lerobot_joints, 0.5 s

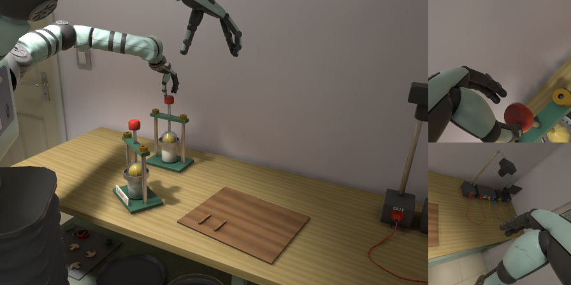R joints 128 55 -93 86 -108 91 -150, 509 -107 587, 0 0 -100, 100 0 0, 81, tips 13 -10 103, 18 89 104, 3 90 105. L joints 54 91 -60 83 85 -74 86, 486 590 306, 0 0 -100, -65 -76 0, 42, tips 13 -12 104, 20 -66 105, 6 -66 106. Torso joints 421. Base. Camera 368 -883 723, 18 90 -39, 98 -18 4
{"right_j1.pos": 127.9, "right_j2.pos": 55.3, "right_j3.pos": -93.0, "right_j4.pos": 86.0, "right_j5.pos": -108.3, "right_j6.pos": 91.2, "right_j7.pos": -149.9, "right_grip.pos": 100, "right_thumb_x.pos": 12.6, "right_thumb_y.pos": -10.3, "right_thumb_z.pos": 103.3, "right_index_x.pos": 17.8, "right_index_y.pos": 89.0, "right_index_z.pos": 104.3, "right_middle_x.pos": 3.4, "right_middle_y.pos": 89.6, "right_middle_z.pos": 105.3, "left_j1.pos": 53.8, "left_j2.pos": 90.5, "left_j3.pos": -59.9, "left_j4.pos": 83.3, "left_j5.pos": 84.8, "left_j6.pos": -73.8, "left_j7.pos": 86.5, "left_grip.pos": 52, "left_thumb_x.pos": 13.0, "left_thumb_y.pos": -11.7, "left_thumb_z.pos": 104.4, "left_index_x.pos": 20.0, "left_index_y.pos": -65.9, "left_index_z.pos": 105.4, "left_middle_x.pos": 5.6, "left_middle_y.pos": -66.5, "left_middle_z.pos": 105.5, "t1.pos": 420.6, "forward.pos": 0.0, "left.pos": 0.0, "turn_left.pos": 0.0}

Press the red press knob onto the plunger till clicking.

{"right_j1.pos": 127.9, "right_j2.pos": 55.3, "right_j3.pos": -93.0, "right_j4.pos": 86.0, "right_j5.pos": -108.3, "right_j6.pos": 91.2, "right_j7.pos": -149.9, "right_grip.pos": 100, "right_thumb_x.pos": 12.6, "right_thumb_y.pos": -10.3, "right_thumb_z.pos": 103.3, "right_index_x.pos": 17.8, "right_index_y.pos": 89.0, "right_index_z.pos": 104.3, "right_middle_x.pos": 3.4, "right_middle_y.pos": 89.6, "right_middle_z.pos": 105.3, "left_j1.pos": 53.7, "left_j2.pos": 90.5, "left_j3.pos": -59.9, "left_j4.pos": 83.2, "left_j5.pos": 84.8, "left_j6.pos": -73.7, "left_j7.pos": 86.5, "left_grip.pos": 31, "left_thumb_x.pos": 13.1, "left_thumb_y.pos": -19.8, "left_thumb_z.pos": 104.4, "left_index_x.pos": 20.0, "left_index_y.pos": -56.3, "left_index_z.pos": 105.4, "left_middle_x.pos": 5.5, "left_middle_y.pos": -55.8, "left_middle_z.pos": 105.5, "t1.pos": 420.6, "forward.pos": 0.0, "left.pos": 0.0, "turn_left.pos": 0.0}
